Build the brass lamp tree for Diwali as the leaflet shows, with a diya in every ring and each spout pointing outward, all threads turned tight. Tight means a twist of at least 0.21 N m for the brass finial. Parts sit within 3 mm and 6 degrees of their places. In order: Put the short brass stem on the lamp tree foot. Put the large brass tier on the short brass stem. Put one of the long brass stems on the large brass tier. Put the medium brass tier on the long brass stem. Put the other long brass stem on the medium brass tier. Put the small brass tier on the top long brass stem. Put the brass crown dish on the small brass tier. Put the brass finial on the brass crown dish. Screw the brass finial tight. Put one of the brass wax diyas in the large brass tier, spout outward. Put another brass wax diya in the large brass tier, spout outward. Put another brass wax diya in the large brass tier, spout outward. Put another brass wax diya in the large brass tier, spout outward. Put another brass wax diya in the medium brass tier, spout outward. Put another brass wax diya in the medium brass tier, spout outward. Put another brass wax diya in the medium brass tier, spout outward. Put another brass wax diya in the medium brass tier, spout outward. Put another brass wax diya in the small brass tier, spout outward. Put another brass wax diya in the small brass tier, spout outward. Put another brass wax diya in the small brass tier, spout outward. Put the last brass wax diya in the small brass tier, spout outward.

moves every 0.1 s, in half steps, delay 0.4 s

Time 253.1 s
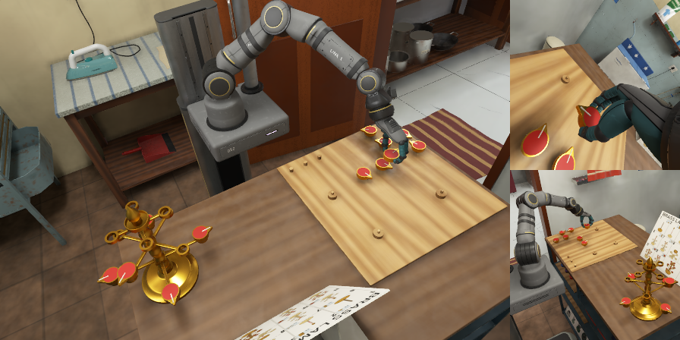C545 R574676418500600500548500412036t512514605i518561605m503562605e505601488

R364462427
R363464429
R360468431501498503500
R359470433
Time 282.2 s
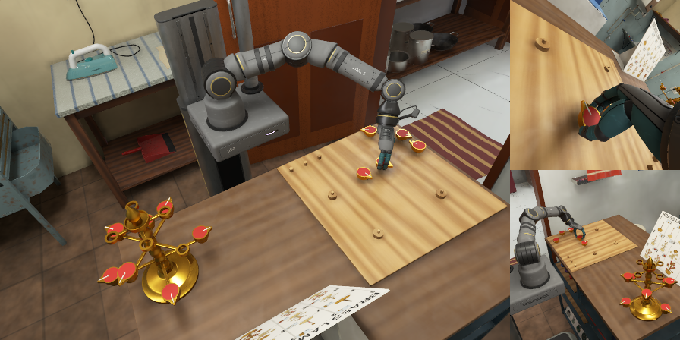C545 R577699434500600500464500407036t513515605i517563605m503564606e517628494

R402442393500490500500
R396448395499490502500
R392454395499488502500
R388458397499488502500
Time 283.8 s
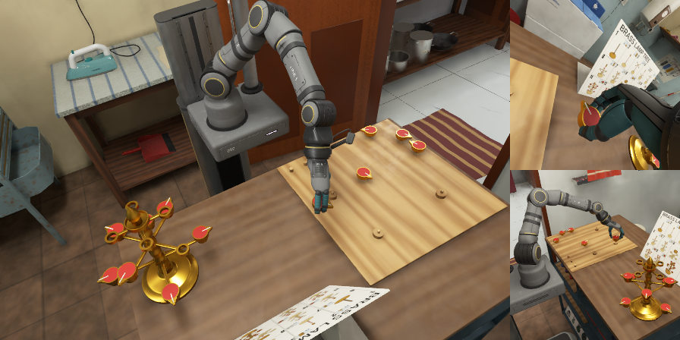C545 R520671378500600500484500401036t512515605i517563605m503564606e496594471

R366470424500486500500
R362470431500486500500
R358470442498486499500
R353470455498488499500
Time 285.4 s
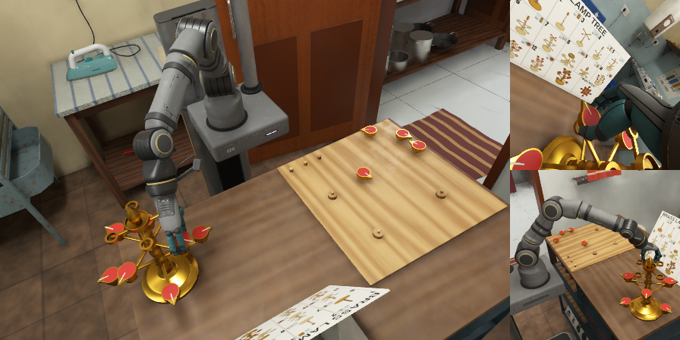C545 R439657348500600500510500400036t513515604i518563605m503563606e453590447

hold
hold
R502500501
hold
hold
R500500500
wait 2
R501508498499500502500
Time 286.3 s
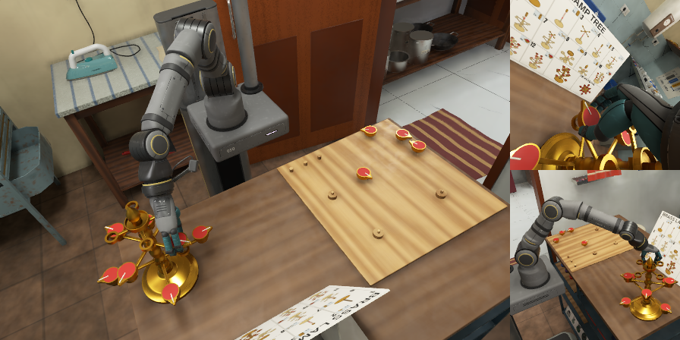C545 R437658349500600500510500400036t513515604i518563605m503563606e452590447

R501516498
R501524498
R501526498
R500520500
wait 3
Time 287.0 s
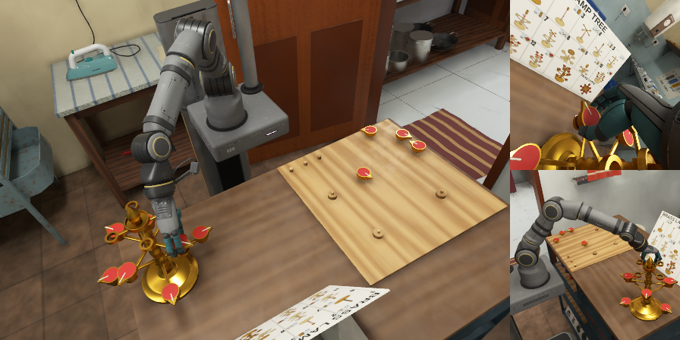C545 R437660349499600499510500400036t513515604i518563605m503563606e452590447

Rt500510498i500494499m500496499
R498500499t500504500i500498500m500499500
R498498499t500499500i500501500m500501500
Rt500499500i500501500m500501500
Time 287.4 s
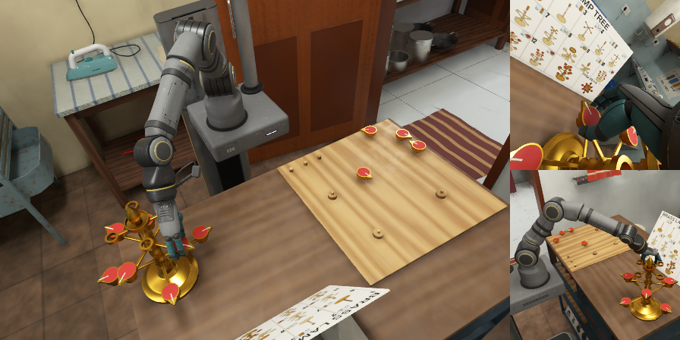C545 R437662349499600499510499400036t513515604i518563605m503564606e452591446

Rt500498500i500502500m500502500
R503496499t500498500i500502500m500503500
R518488501500498500500t500495500i500505500m500506500
R539480504500494500500
R573484509500488500500m500503500
R603498513500484500500
R628510518500480500500
R641518518500478500500
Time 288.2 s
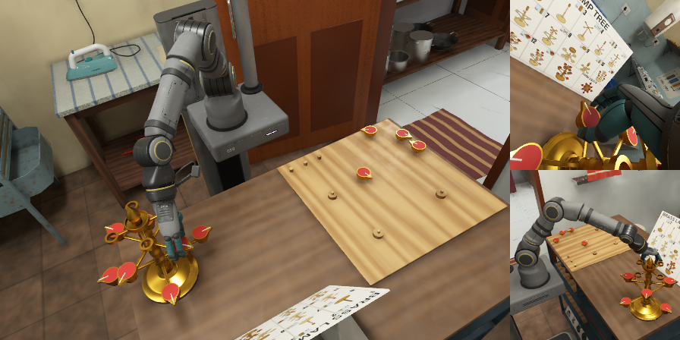C545 R437662348499600499510500400042t513512605i518566605m503567606e452591446

R647520521500476500500
R648522527500474500500
R647522533500474500500
R645524541501472498500
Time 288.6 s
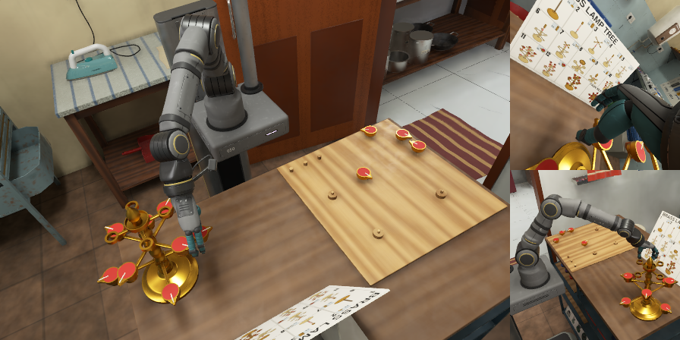C545 R451661350499600499517499401050t513508605i518570605m503571606e456589449

R642522549501472498500
R639522554501472498500
R638522560500470500500
R636522564500470500500
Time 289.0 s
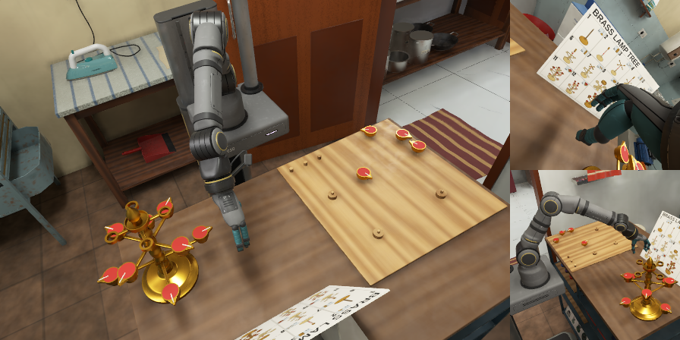C545 R470663353499600499528499404050t513508605i518570605m503571606e461588451

R633522569500468500500
R631522573500468500500
R629522576503468499500
R628522578503468499500
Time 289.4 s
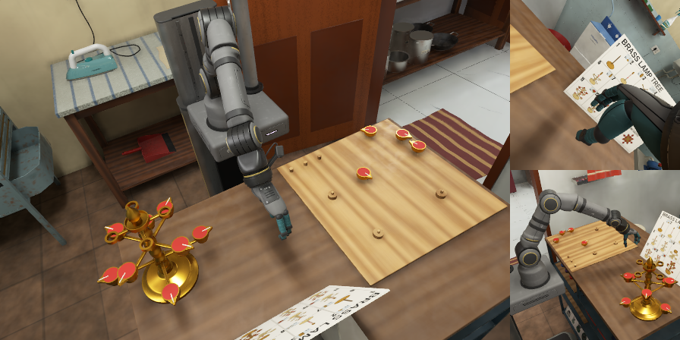C545 R495667361500600499543499410050t513508605i518570605m503571606e466587453

R627522580501468498500
R626522581500468500500
R626520581500468500500
R626520581500468500500
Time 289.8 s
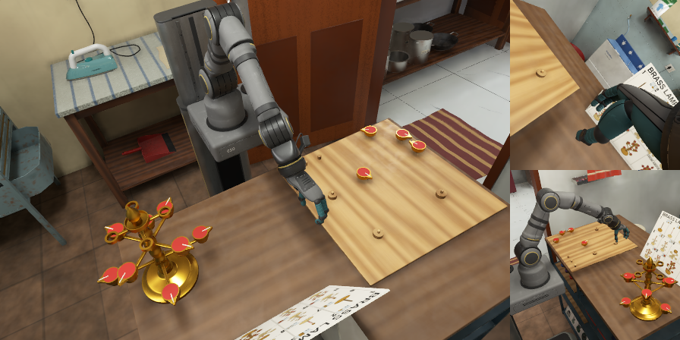C545 R516671372499600499558499419050t513508605i518570605m503571606e471587456

R626522581500468500500
R626522581501468498500
R624522582501468498500
R624522585501466498500e558532508
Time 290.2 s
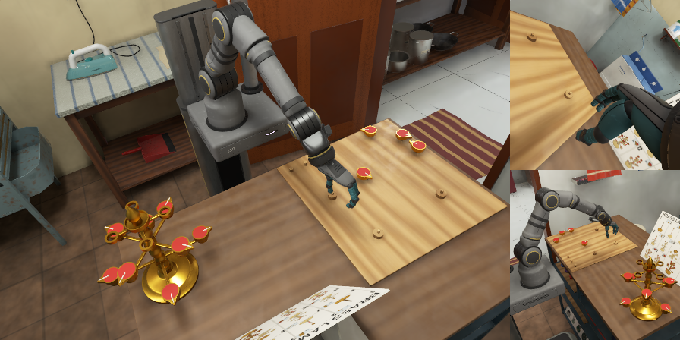C545 R535674385499600499571500430050t513508605i518570605m503571606e476588457

R622522585501466498500
R621522587500466500500
R620522589500466500500
R618522592500464500500
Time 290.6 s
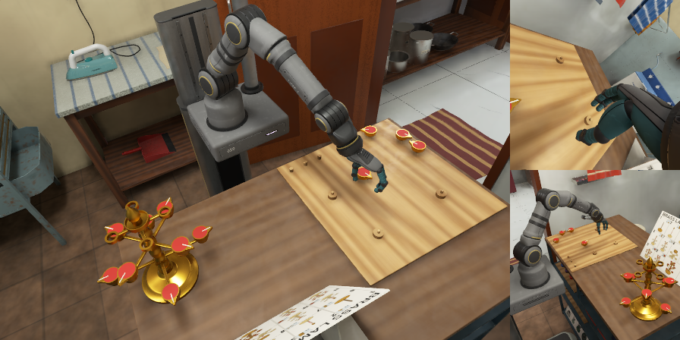C545 R555678397499600500582500443050t513508605i518570605m503571606e484592458

R616524596501462498500
R611524600501462498500
R605526603501460498500
R601526606499460497500
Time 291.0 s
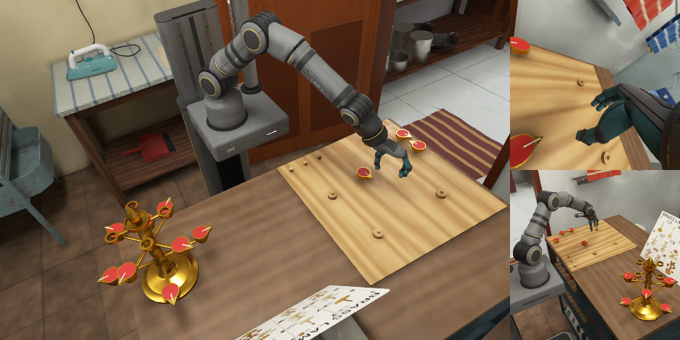C545 R574681410499600500591501458050t513508605i518570605m503571606e493598459

R597528608501460498500
R590528604501462498500
R575534587501468498500
R555538566501476498500
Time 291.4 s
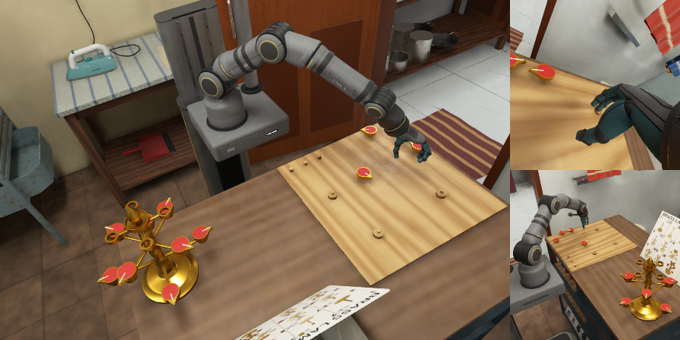C545 R592685425499600500597501478050t513508605i518570605m503571606e502606461

R531532538
R516518521499492497500
hold
hold
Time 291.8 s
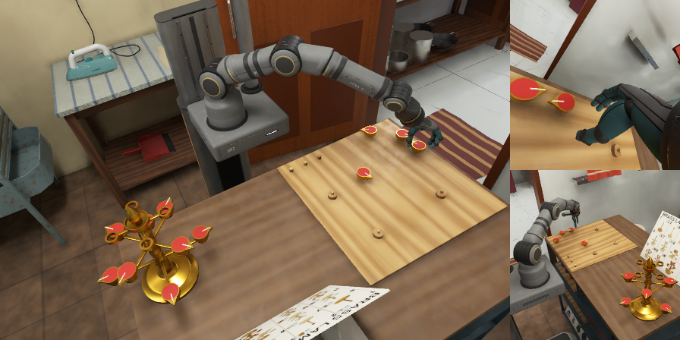C545 R607690442499600500600501498050t513508605i518570605m503571606e510619463

R498500499500500500500
hold
hold
R497512514
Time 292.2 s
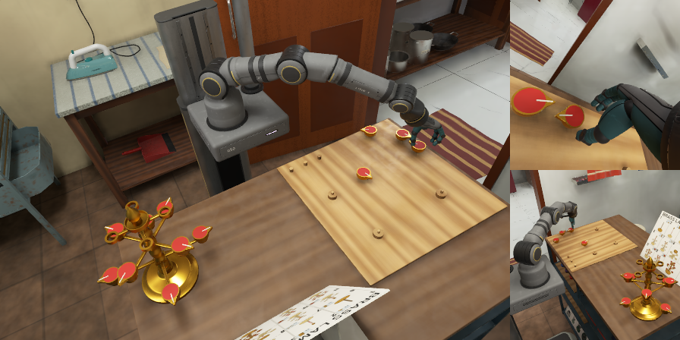C545 R611694446500600500600500504050t513508605i518570605m503571606e513625465

R494526527t500503500i499497500m500497500
R494538531t500505500i499495500m500495500
R495542525t500505500i500495500m500494500
R497532514t499505500i500495500m500494500
Rt499504500i500495500m500494500
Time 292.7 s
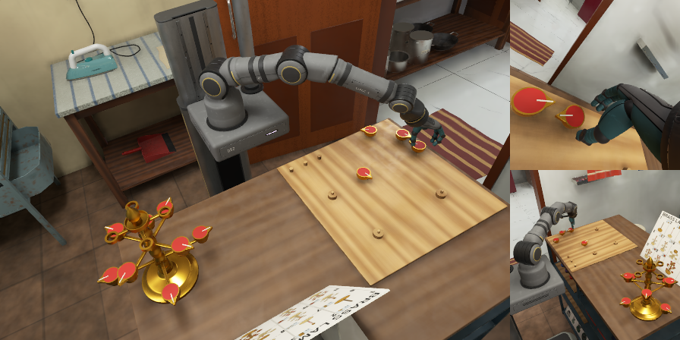C545 R611694447500600500600500505050t513508605i518570605m503571606e513625465

R497506501t500499500i500499500m500494500
Rt501503500i500498500m501499500
Rt501509499i500496499m501498499
Rt501515497i500492498m500498498
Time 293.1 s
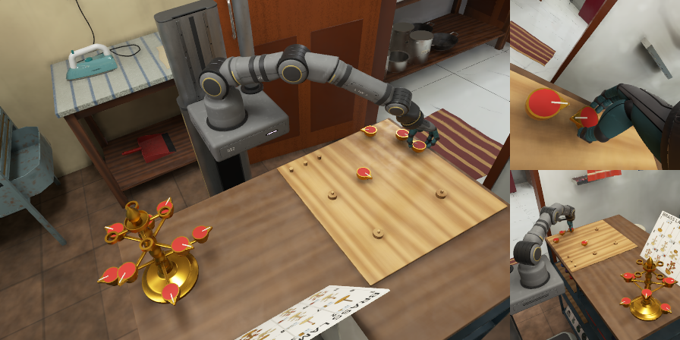C545 R610700451500600500600500505041t513512605i518565605m503565606e513626466

Rt501515497m500496498
Rt501515497i500490498m500494498
Rt501514498m500494499
hold
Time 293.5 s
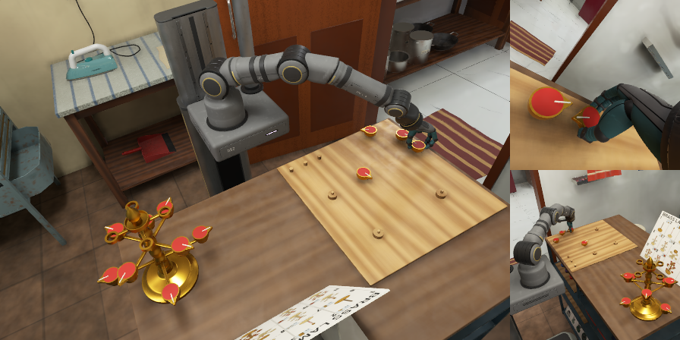C545 R610701451500600500600500505037t513513605i518563605m504562606e513626466

hold
R497496498
hold
hold
hold
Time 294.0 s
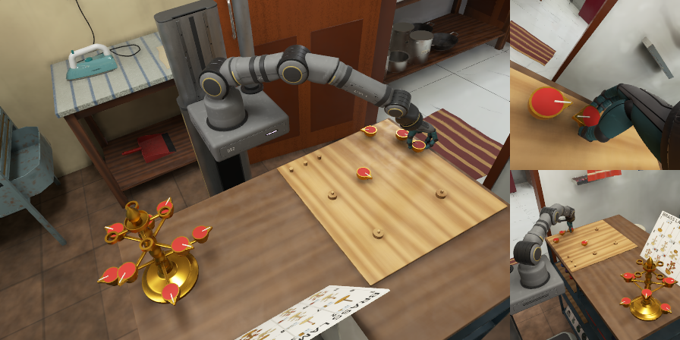C545 R610701451500600500600500505036t513514604i518563605m503562605e513626466

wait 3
R498496499
R498492499
R498484499
R495476497
R479464484
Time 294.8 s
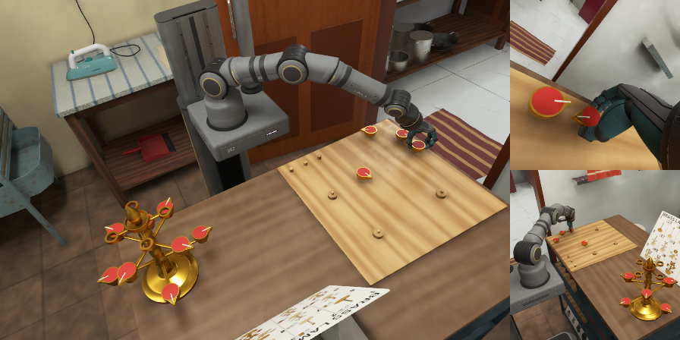C545 R610701451500600500600500505036t513514604i518563605m503562605e513625466

R458456465
R431452440
R408452422500502500500
R395454410
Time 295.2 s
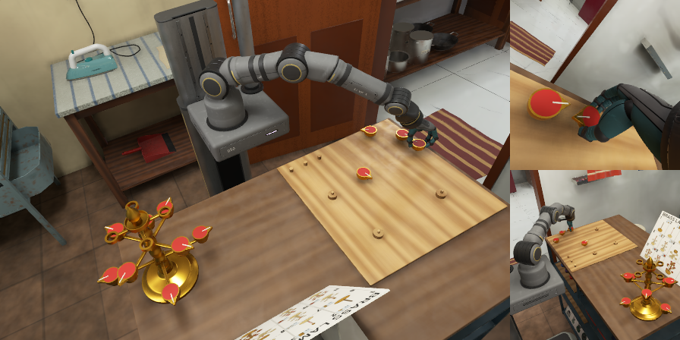C545 R610699451500600500600500505036t513514604i518562605m503562605e513624466

R386456405502504501500
R384456404502506501500
R381456407502510501500
R380456408499516502500
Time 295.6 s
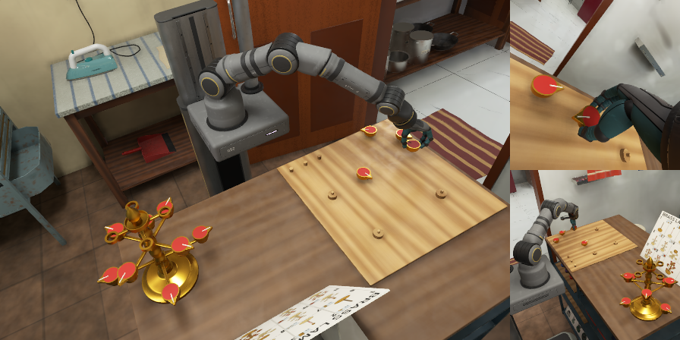C545 R600692442500600500600500504036t513514604i518562605m503562605e507614461

R379456410499520502500e420440491
R376456411499526502500e423442502
R375456413502532501500e426446509
R374456414502536501500
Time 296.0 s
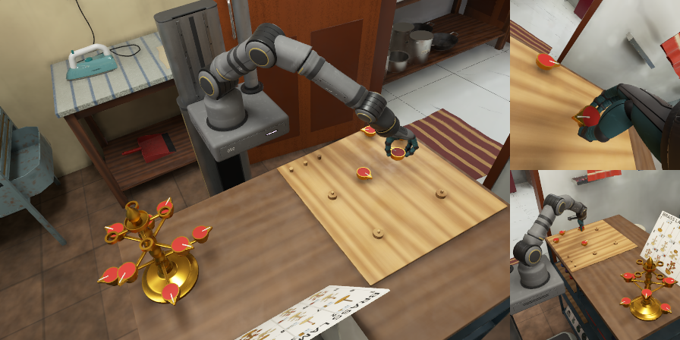C545 R582686428501600500600499500036t513514604i518562605m503562605e494603453

R374456419502540501500
R373458420500542500500
R373456420500546500500
R372456422500548500500
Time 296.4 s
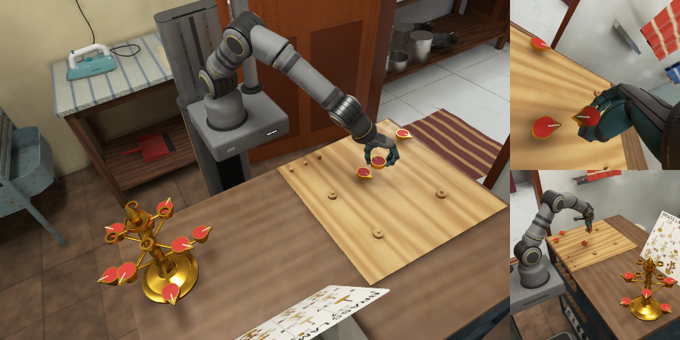C545 R566680416500600499599500489036t513514604i518562605m503562605e482594452

R370456421501550503500
R371456424501552503500
R369458423501552503500
R371456424500552500500
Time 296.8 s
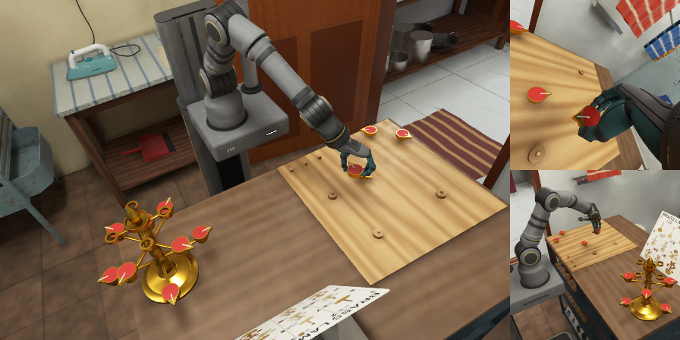C545 R547673404501600500595499467036t513514604i518562605m503562605e471587456

R368458425500552500500
R370456426500552500500
R368456429500552500500
R367456434499552502500
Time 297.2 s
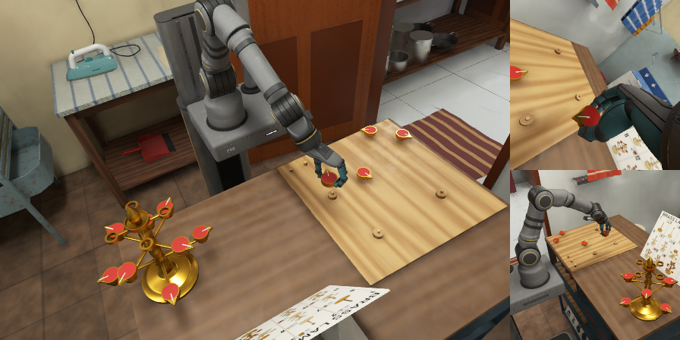C545 R525666391500600500580500440036t513514604i518562605m503562605e465582461

R365456437499552502500
R364456441499552502500
R362456444500550500500
R359456449500550500500
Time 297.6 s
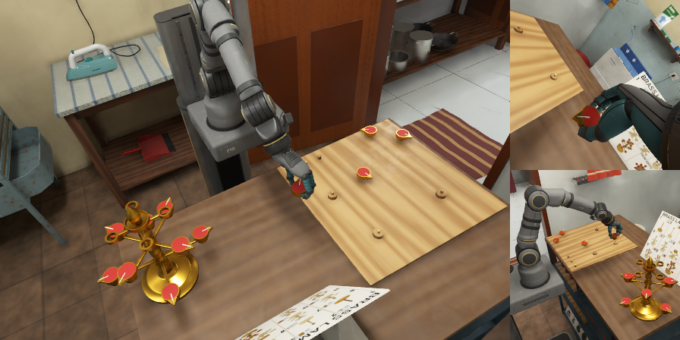C545 R505659379500600500561500421036t513514604i518562605m503562605e461580465

R357458455502548501500
R355456463501546503500
R353458471502546501500
R352458478500544500500
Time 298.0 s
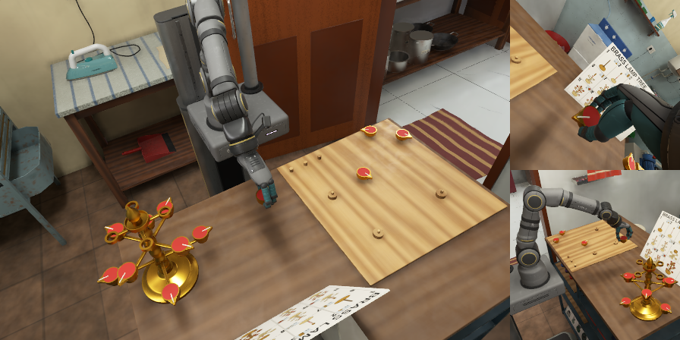C545 R484652370500600500537500407036t513514604i518562605m503562605e459580466

R351458482500544500500
R354458486499542502500
R359462489499540502500
R379478491499534502500
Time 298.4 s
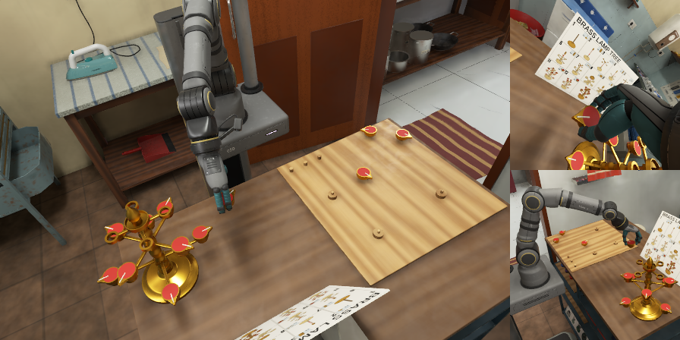C545 R461646365500600501513501401036t513514604i518562605m503562605e456580466

R404494494500526500500
R440504496500516500500
hold
hold
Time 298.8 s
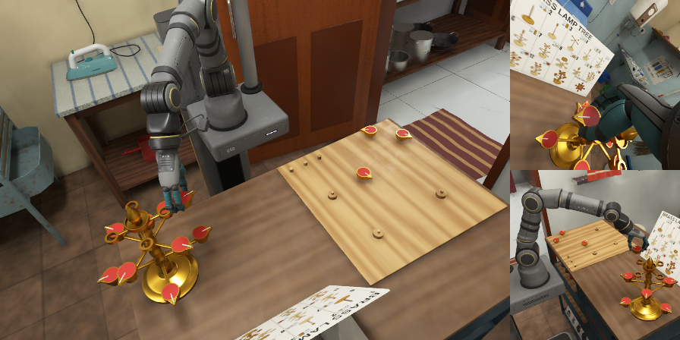C545 R439640363500600500491500400036t513514604i518562605m503562605e454580465

R497500498499502502500
hold
hold
hold
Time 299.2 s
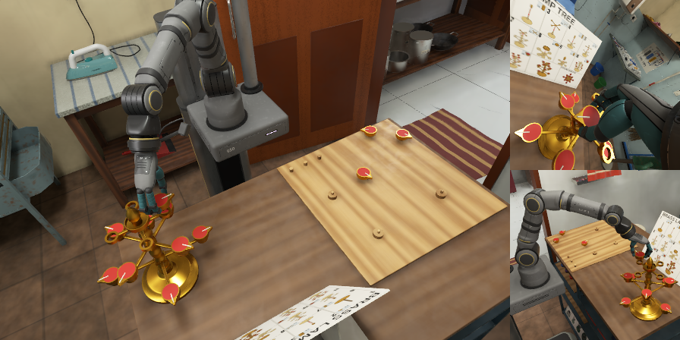C545 R429640362500600500482501402036t513514604i518562605m503562605e452581463

hold
hold
R503500499
hold
hold
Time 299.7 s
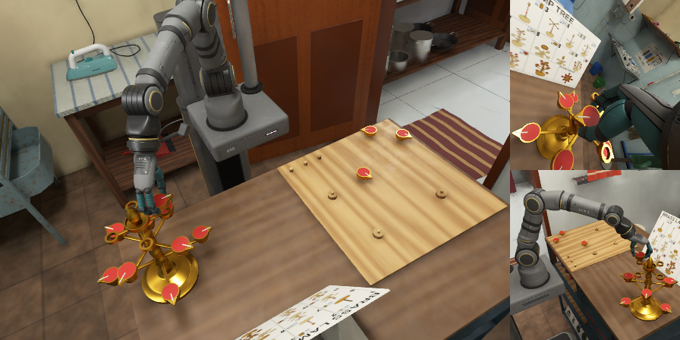C545 R429640362500600500481500402036t513514604i518562605m503562605e452581463

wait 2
R502508501
R502516501500502500500
R503524499
R501526498
R501520498500502500500
hold
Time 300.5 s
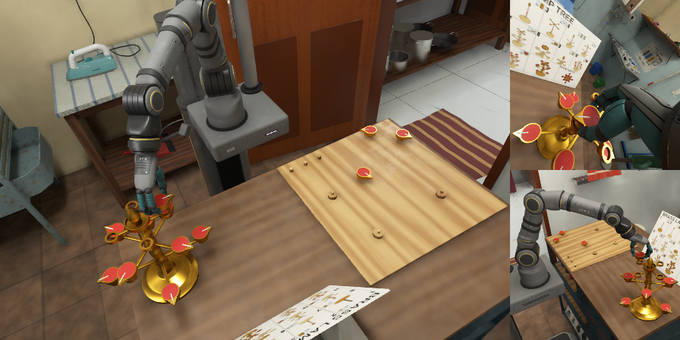C545 R429640362500600500481500402036t513514604i518562605m503562605e453581463

hold
hold
hold
Rt500508499i499495499m501498499
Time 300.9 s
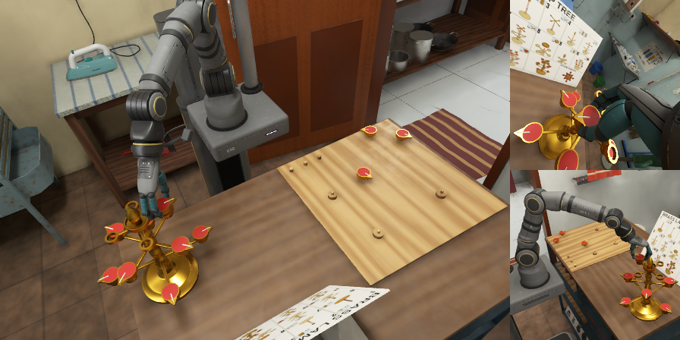C545 R429643362499600500480500402036t513514604i518562605m503562605e453581462

Rt500499500i500499500m500499500
R501498498i500501500m500501500
Rt500499500i500502500m500502500
Rt500498500i500502500m500502500
R503496499t500497500i500503500m500503500
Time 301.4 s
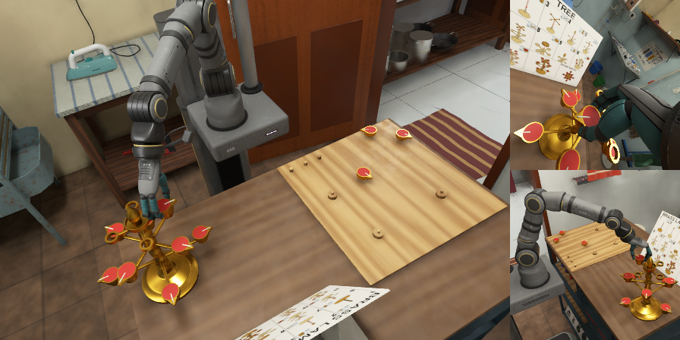C545 R429644362500600500480500402036t513514604i518562605m503562605e453581462

R517490498500494500500t500495500i500505500m500506500
R538484498500488500500t500497500
R572494495500478500500t500499500
R602508494500470500500
